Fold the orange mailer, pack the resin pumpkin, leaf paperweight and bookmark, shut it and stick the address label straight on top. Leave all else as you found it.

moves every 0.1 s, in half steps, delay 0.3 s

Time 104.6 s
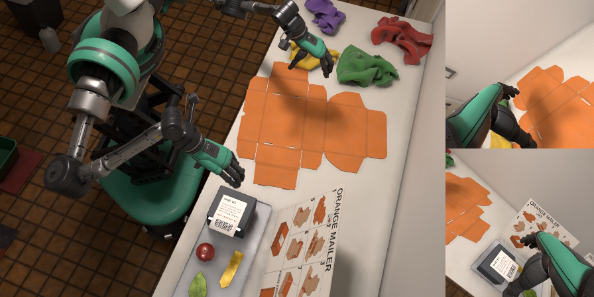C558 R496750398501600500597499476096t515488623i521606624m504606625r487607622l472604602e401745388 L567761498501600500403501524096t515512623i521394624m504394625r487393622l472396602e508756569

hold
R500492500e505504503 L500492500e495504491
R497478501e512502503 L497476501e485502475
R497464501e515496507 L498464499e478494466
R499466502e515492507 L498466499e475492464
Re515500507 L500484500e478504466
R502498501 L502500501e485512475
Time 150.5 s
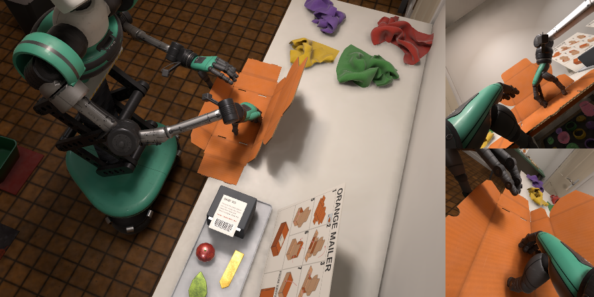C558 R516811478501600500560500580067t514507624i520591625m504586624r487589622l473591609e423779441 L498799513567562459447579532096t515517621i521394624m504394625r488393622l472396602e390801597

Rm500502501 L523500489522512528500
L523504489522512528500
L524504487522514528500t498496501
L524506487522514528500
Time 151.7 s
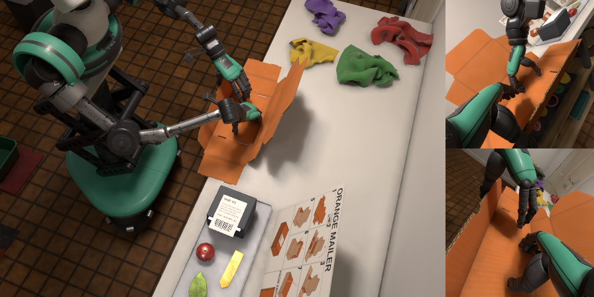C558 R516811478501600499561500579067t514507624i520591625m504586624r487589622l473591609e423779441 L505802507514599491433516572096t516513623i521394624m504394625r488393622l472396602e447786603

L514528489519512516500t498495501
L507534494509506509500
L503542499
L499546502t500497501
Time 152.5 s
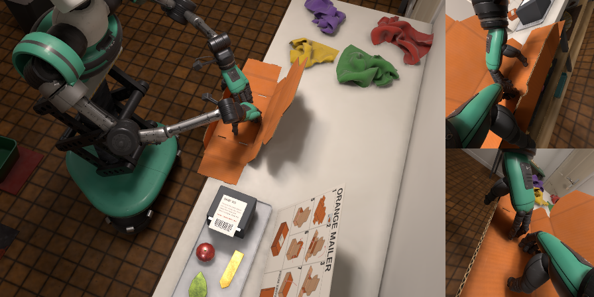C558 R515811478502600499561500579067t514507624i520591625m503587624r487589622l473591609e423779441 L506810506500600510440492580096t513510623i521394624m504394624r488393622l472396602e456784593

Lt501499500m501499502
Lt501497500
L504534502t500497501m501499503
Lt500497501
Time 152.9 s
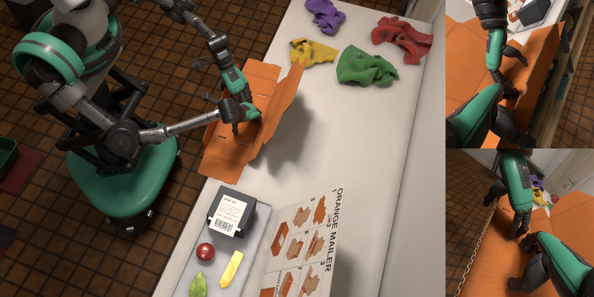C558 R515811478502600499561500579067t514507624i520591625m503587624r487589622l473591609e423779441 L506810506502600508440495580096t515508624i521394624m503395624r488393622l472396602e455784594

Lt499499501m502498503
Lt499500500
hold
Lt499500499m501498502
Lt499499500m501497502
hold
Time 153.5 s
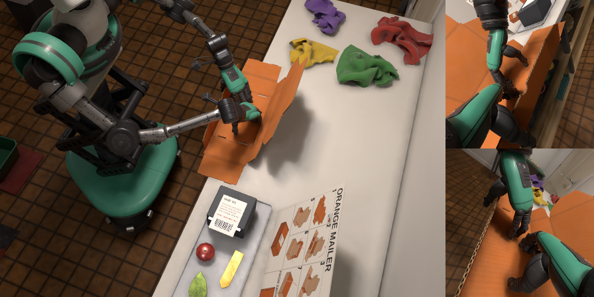C558 R515811478502600499561500579067t514507624i520591625m503587624r487589622l473591609e423779441 L506810506503600508440496580096t516507624i521394624m504395625r488393622l472396602e455784595

Lt499500500m501496501
Lt499501499
hold
hold
hold
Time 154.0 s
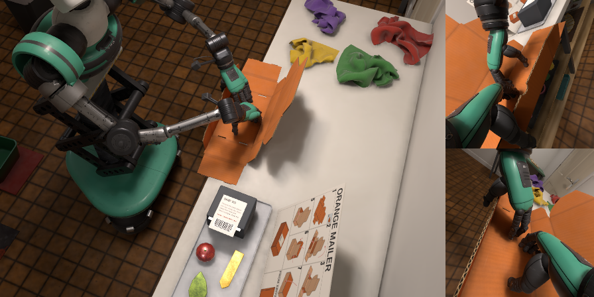C558 R515811478502600499561500579067t514507624i520591625m503587624r487589622l473591609e423779441 L506810506503600507440496580096t516507624i521394624m504395626r488393622l472396602e455784595

Lt498500500m501495500
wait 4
Lm501495501
hold
hold
hold
Lt499499500
hold
hold
Lm501494501
hold
hold
Lm501494501
hold
hold
Lt500500501
Lm501493501
Lt500499500
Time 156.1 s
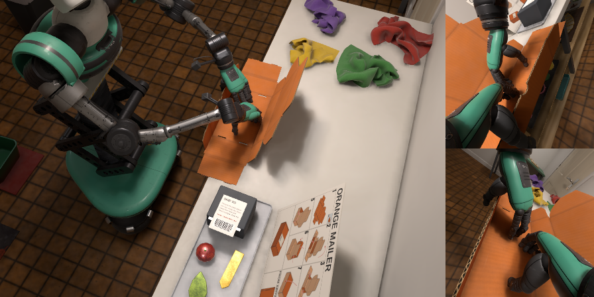C558 R515811478502600499561500579067t514507624i520591625m503587624r487589622l473591609e423779441 L506810507503600507440496580096t515508623i521394624m504394625r488393622l472396602e455784595

hold
hold
Lt499500500
Lm501493500
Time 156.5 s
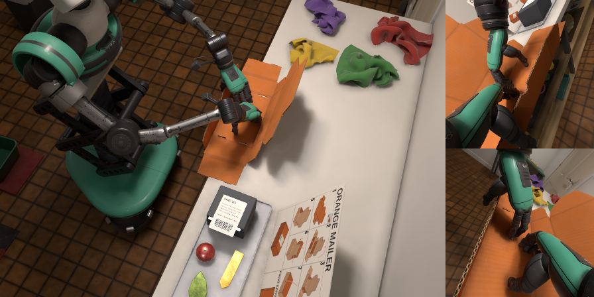C558 R515811478502600499561500579067t513507624i520591625m503587624r487589622l473591609e423779441 L506810507503600507440496580096t516508623i521394624m504394626r488393622l472396602e455784595

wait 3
R491506482505512504500 Lm500492499
R485478471514524504500t502498501i501497501m501502501r500501500l500501500
R486452465519532502500t501496501i500501501m501502501r500502500l500502499
R488442468520534500500t500495500i500504500m500504500r500503500l500503499
R487454472516536503500r500503500 Lt498499500
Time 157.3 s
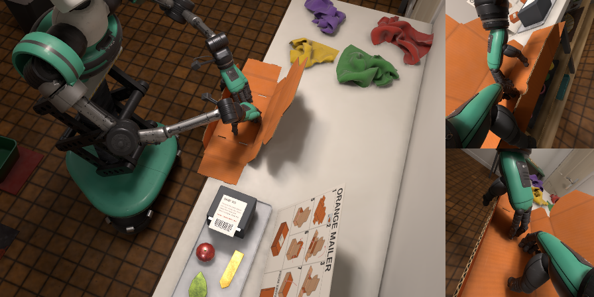C558 R514811478501600500563499578067t514507624i521589625m503589625r487589622l473591609e422780440 L506810507503600507440496580096t516508623i521394624m504394625r488393622l472396602e455784595

R483468475515536507500
R483472475515536509500
R481474474515536509500
R481474475514536509500
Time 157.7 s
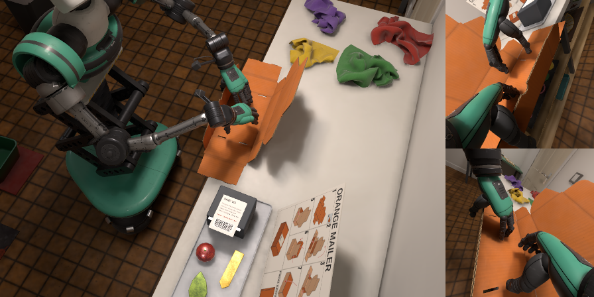C558 R511800472503599513579490560074t515502624i521592625m504592625r487592622l473593608e415783435 L506810507503600507440496580096t516508623i521394624m504394625r488393622l472396602e455784595

R481474474514536509500
R479478475515536507500
R476486476515536507500 Lt500499500
R473494477514536504500 Lm500491501
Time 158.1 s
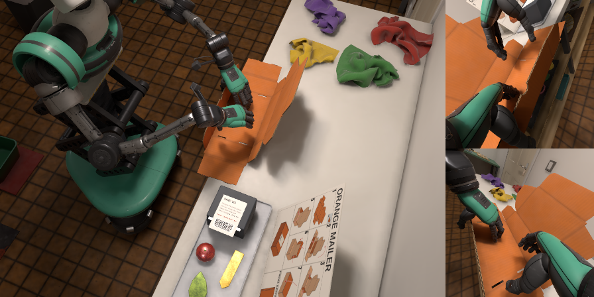C558 R506793467502597523592489537076t515502624i521592625m504592625r487592622l473594607e409786432 L506810507502600508440495580096t515508623i521394624m504394625r488393622l472396602e455784595

R471498478514536502500
R468502479515536500500
R468502479515536500500 Lt499500500
R468504479514536502500
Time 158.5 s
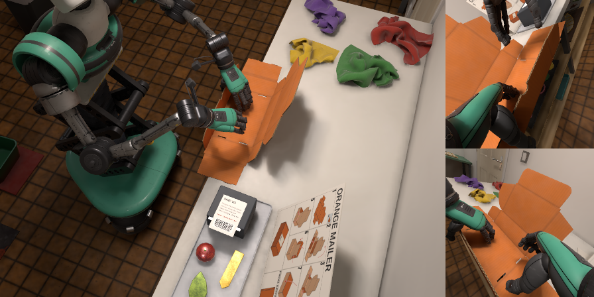C558 R500789463507595532599490510076t515502624i521592625m504592625r487592622l473594607e402789430 L506810507503600507440496580096t515508623i521394624m504394625r488393622l472396602e455784595

R470506479513536501500
R473514483513534501500 Lm500490499
R477528487511528501500
R490556493506516501500
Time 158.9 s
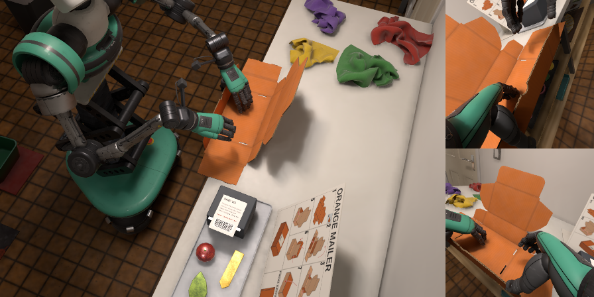C558 R492788459516591539598490483076t515502624i521592625m504592625r487592622l473594607e391794431 L506810507503600507440496580096t516508623i521394624m504394626r488393622l472396602e455784595

R506580501 L503536499m500490499
R533572496
R560548490
R580522498
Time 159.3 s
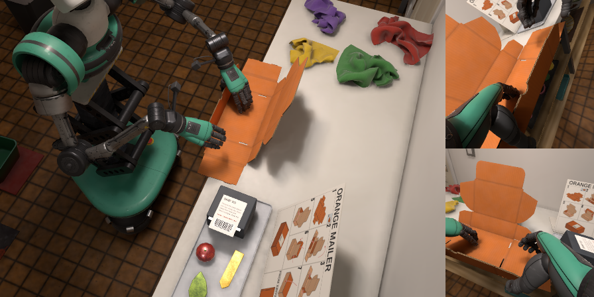C558 R487793457525588541593491464076t515502624i521592625m504592625r487592622l473594607e381798435 L506810507503600507440496580096t516508623i521394624m504394625r488393622l472396602e455784595

R585510516499500502500
R574502545489500504500
R552502573480502506500t503503501
R529502589477502507500t504504501 Lm501494501
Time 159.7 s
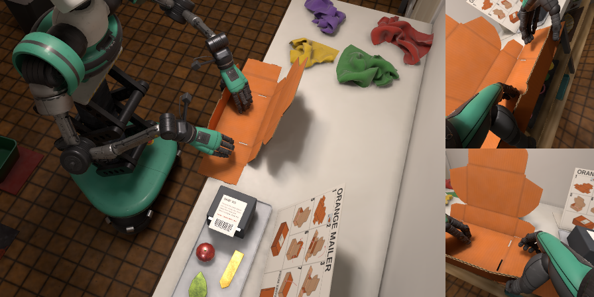C558 R496803456524588541593492464077t514500624i521592625m504592625r487592622l473594607e385799437 L506810507503600507440496580096t515508623i521394624m504392625r488393622l472396602e455784595

R513502586480502506500e539494529 Lm502495501
R504502553487500505500t505500500e523492513 Lm502496501
R503504512496500503500e505496498
R503504461510500498500 Lm502497501
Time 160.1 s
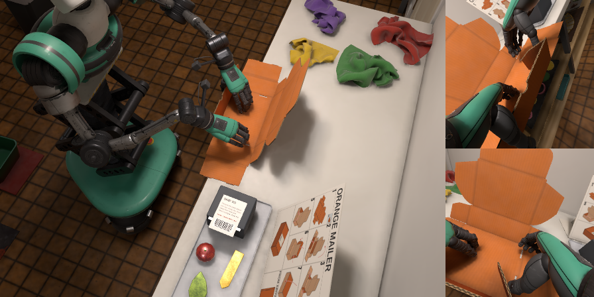C558 R507803468521593532593491465074t513503624i521592625m504592625r487593622l473594607e399797443 L506810507503600507440496580096t515508623i521394624m503390624r488393622l472396602e455784595

R501506423520500494500t501498500 Lm502498501
R492506404523500493500t499498500
R484504402521500492500t499498500 Lm502499502
R488502402513500495500t498499500 Lm502500502
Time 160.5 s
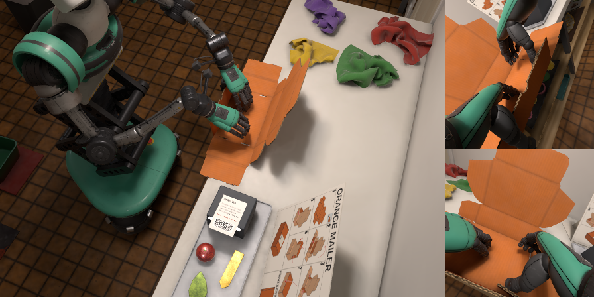C558 R507803473520594529593491465074t517504625i521592625m504592625r487593622l473594607e401796443 L507810507503600507440496580096t516508623i521394624m503390625r488393622l472396602e455784595

R501504403
R515504406502496501500 Lm502501502
R530504412501490503500t499500500 Lt500499500
R551504433500480500500 Lm503502502
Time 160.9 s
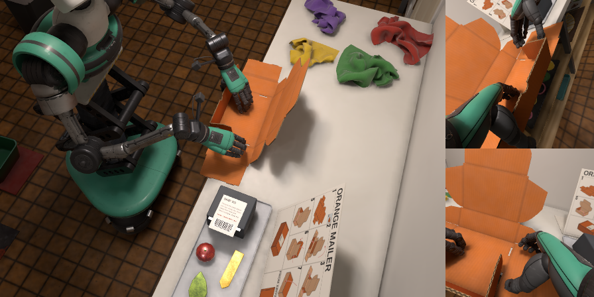C558 R504803454524588541593491464075t517502625i521592625m504592625r487593622l473594607e392796435 L507810507503600507440496580096t516508623i521394624m503391625r488393622l472396602e455784595

R568504463500474500500
R566504511500476500500 Lm503503502
R549502547500484500500
R501504560498492499500
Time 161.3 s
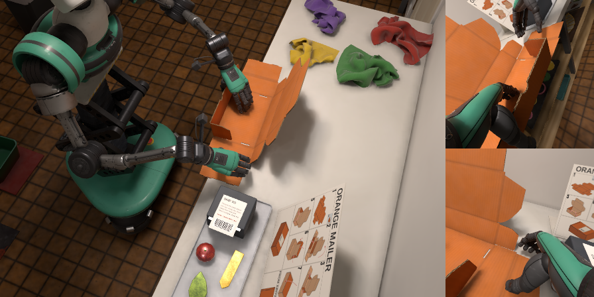C558 R509803437521588543595492471076t515502625i521592625m504592625r487593622l473594607e396791428 L507810506503600507440496580096t516508622i521394624m503391625r488393622l472396602e455784595

R456504552 Lm502503502
R430506547500502500500
R433504548501508503500i500498501 Lm502504502
R458504562498518504500 Lm502504503
